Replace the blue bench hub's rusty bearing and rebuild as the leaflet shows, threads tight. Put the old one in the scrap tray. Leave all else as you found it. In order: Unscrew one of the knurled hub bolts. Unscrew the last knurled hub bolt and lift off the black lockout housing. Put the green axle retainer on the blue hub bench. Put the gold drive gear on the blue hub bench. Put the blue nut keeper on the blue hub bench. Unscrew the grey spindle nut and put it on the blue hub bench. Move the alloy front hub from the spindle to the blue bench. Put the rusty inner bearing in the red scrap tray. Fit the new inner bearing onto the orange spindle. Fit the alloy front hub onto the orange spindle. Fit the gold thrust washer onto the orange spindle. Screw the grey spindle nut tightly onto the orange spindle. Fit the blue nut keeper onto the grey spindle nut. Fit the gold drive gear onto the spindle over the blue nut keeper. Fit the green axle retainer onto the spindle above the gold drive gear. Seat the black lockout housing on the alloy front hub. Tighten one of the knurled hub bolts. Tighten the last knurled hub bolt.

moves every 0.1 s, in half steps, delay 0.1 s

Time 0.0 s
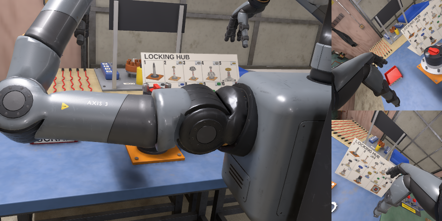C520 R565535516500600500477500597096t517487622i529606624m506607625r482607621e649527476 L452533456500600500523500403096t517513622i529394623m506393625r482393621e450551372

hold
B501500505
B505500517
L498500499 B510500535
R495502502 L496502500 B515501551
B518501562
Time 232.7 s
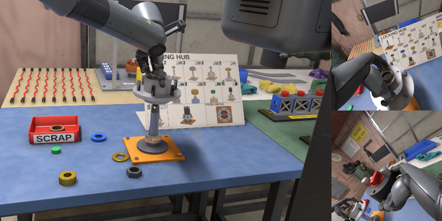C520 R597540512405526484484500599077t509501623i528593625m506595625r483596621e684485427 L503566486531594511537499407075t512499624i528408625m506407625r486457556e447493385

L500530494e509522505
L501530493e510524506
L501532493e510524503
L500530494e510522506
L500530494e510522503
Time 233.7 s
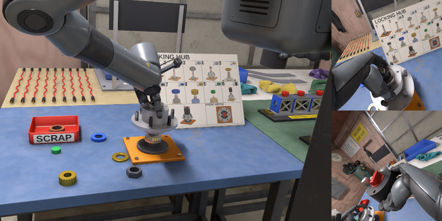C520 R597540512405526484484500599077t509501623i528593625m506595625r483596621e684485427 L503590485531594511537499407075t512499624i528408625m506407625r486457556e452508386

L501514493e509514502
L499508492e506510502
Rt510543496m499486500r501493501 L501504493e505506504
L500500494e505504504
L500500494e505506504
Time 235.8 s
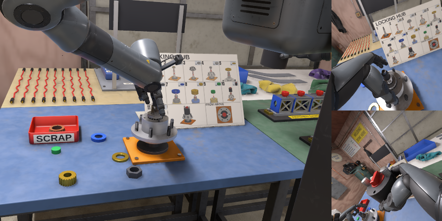C520 R598540511405526484484500599076t509501623i528593625m506595625r483596621e684485427 L503585485531594512537499407096t515510622i529399625m506395625r487460562e451506386

L498442499i500499500
L497446495499500502500t501500500
L484474484496500507500e490470494
L465506473495498512500e493480486
L450534463493498518500e495492481
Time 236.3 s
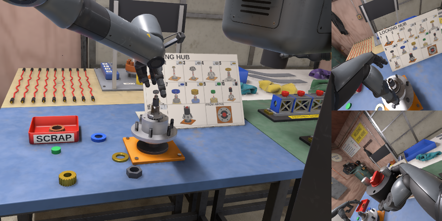C520 R598540511405526484484500599077t510501623i528593625m506595625r483595621e684485427 L502572483529595510537499407096t517510622i529396624m506395625r487460566e447497385

Rm499487499r501495500 L439554454492496522500e498502477
L436562452491496524500
L436562452491496524500
L447554458492498519500
L457542467494498516500
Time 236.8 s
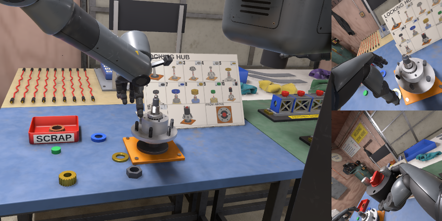C520 R598540511405526484484500599077t510501623i528593625m506595625r483596621e684485427 L485586472509600504540500408096t517510622i529396624m506395625r487460566e447497378

L471526478495498512500
L483516486498498506500
L491508492
hold
hold
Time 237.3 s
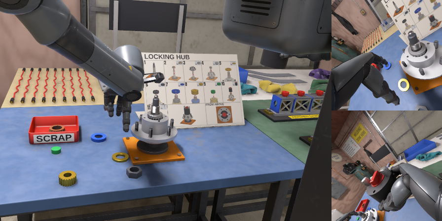C520 R598540511405526484484500599077t510501623i528593625m506595625r483596621e684485427 L478593467500600500542500409096t517510622i529396624m506395625r487460566e448499376

L501498498
hold
hold
L498500499
L497500500
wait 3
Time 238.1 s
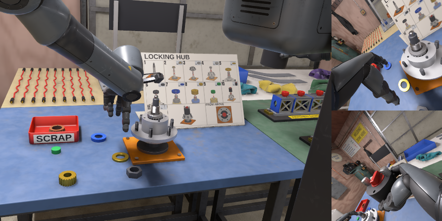C520 R598540511405526484484500599077t510501623i528593625m506595625r483596621e684485427 L477593467500600500542500409096t517510622i529396624m506395625r487460566e448499376

hold
Lm500501500
Lt500501500m500512501
Li500499500m500543487
Lt500502500m500553468
Li500499500m500546456
Lm500522465
hold
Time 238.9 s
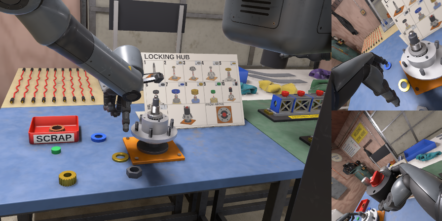C520 R598540511405526484484500599077t510501623i528593625m506595625r483596621e684485427 L478593467501600500542500409074t517512622i529395624m506449596r487460566e448499376

Lm500502493
Lm500500495
L498502499t500491502i500503501
L498508499t500485502i499509501
L501518498t500483498i499512501e504508508
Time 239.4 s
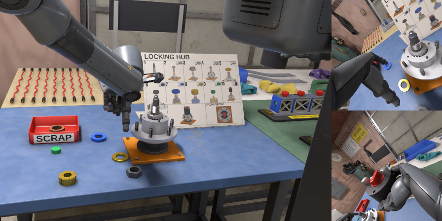C520 R598540511405526484484500599077t510501623i528593625m506595625r483596621e684485427 L477593467500600500542500409069t517511622i529396624m506456576r487460566e448500376

L501534498t500488495i499512500e507516511
L498548499t500491491i499510494
L500556497t500496493i499510490
L500556497t500496499i500505499
Rt508543495i499476499m499486499r501494500 L500556497t501486497i499512501m500500497r500500498
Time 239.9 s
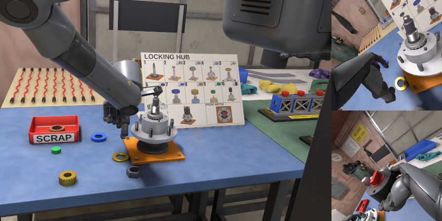C520 R598540511405526484484500599077t510501623i528593625m506595625r483596621e684485427 L477603467500600500541500409038t517491616i527415620m506456575r487460566e450506378

L498550499t500499500i500501499m500501500r500500501
L500536497t500492498i499510495m500500498r500500499e511520509
L500522497t501488498i499514493m500500497r500500497
Lt501481496i498519494m500500497r500500497
Lt500510498i501490498m500500502r500500502
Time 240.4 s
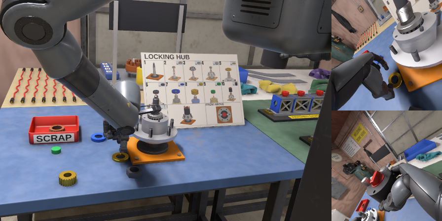C520 R598540511405526484484500599077t509501623i528593625m506595625r483596621e684485427 L478615467500600500541500409026t517483615i526424618m506456573r487460566e454513380

Lt499507494i501493494
Lt499513496i501487495
L500500497t499510504i501488506
L500502497t499514512i501485514
L500506500t500516513
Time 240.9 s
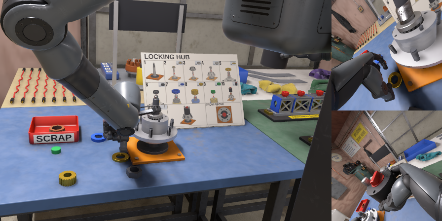C520 R598540511405526484484500599077t509501623i528593625m506595625r483596621e684485427 L478615467500600500541500409029t517485611i527422612m506456574r487460567e454513380

L500508500
L501508498i500496502
L501506498
L500504500
L498502499
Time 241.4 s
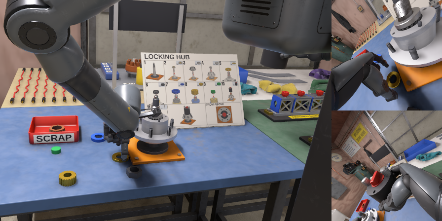C520 R598540511405526484484500599077t509501623i528593625m506595625r483596621e684485427 L478618467501600500541500409052t517500624i528408625m506456574r487460567e455514381

hold
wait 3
Lt500495498i500505497
Li499510491
Lt500495496i500505495
Lt500495493i500504494
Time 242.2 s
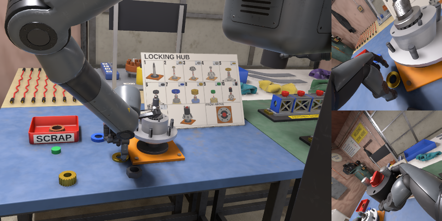C520 R598540511405526484484500599077t509501623i528593625m506595625r483596621e684485427 L478618467501600500541500409048t517498623i527411624m506456574r487460567e455515381

Lt500496493
Lt500496501i500505499r500500499
Lt500490501i499510497m500500497r500500497
Lt500498500i500501500m500500501r500500499
Lt500501496i500497499m500500501r500500501
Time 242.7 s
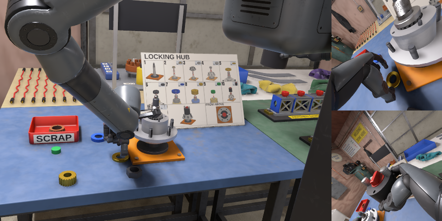C520 R598540511405526484484500599077t509501623i528593625m506595625r483596621e684485427 L478618467501600500542500409035t517490619i527420617m506456574r487460566e455515381

hold
hold
hold
L501508498i500499500
L501518498
